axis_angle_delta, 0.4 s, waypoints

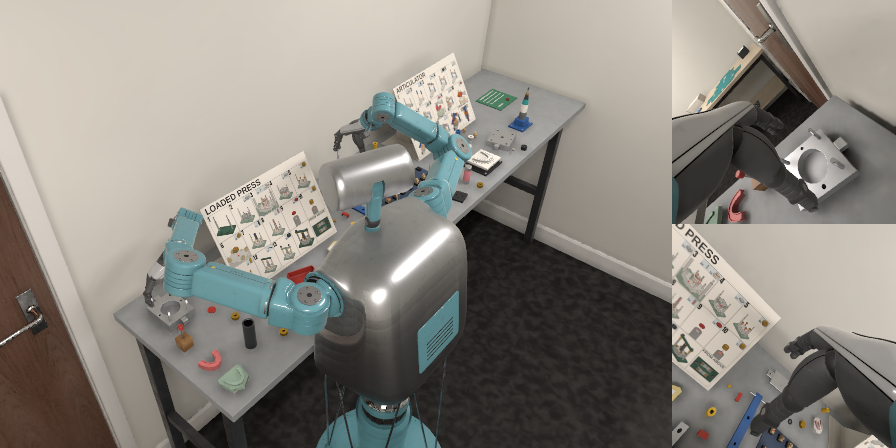R 430 -351 299, 0 0 -100, 100 1 0, 96, tips 15 -12 123, 21 106 124, 4 106 125. L 576 299 103, 0 0 -100, -2 -100 0, 96, tips 15 12 123, 21 -106 124, 4 -106 125. Base. Camera -598 922 1388, 50 -58 -64, -76 -65 0

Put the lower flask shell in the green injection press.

right position: 0.0 0.0 0.0
left position: 0.0 0.0 -7.8
